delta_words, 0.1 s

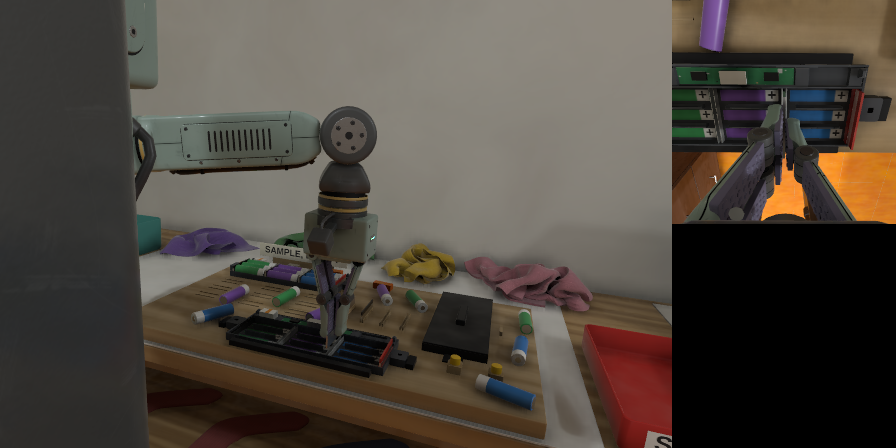R 12 250 573, -1 100 0, 94 1 -35, 1. Base. Camera 316, 1 20 98, 100 -5 0

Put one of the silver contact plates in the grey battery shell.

R down 12 close 1 B500500500
